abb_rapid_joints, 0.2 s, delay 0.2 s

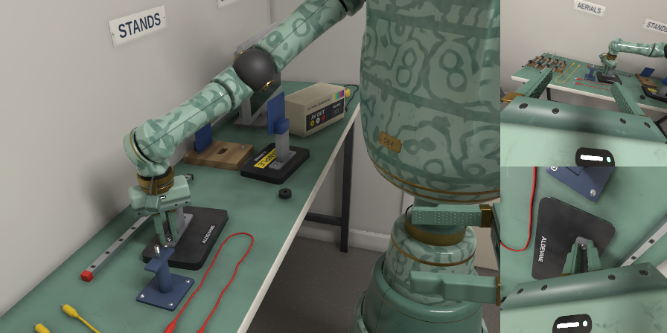R joints 54 11 -54 46 75 -97 -29, 550 -169 35, -1 0 -100, 100 -7 -1, 14. L joints -44 48 22 127 -53 32 -99, 343 292 257, 74 -67 -12, -67 -74 -2, 110. Torso joints 449. Base. Camera 645 570 567, -32 -82 -47, -92 39 -7
T_ROB_R: MoveAbsJ [54.3,11.0,-54.3,46.5,75.4,-97.4,-29.4], vmax, fine, tool0;
T_ROB_R: g_MoveTo 13.9;
T_ROB_L: MoveAbsJ [-44.0,47.8,22.1,127.3,-53.0,31.8,-99.1], vmax, fine, tool0;
T_ROB_L: g_MoveTo 110.0;
Set_torso [449.0];
Set_base [0.0,0.0,0.0];

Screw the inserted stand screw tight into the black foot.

T_ROB_R: MoveAbsJ [53.6,9.8,-51.3,45.5,72.9,-97.9,3.8], vmax, fine, tool0;
T_ROB_R: g_MoveTo 0.1;
T_ROB_L: MoveAbsJ [-43.9,47.8,22.1,127.3,-53.0,31.8,-99.1], vmax, fine, tool0;
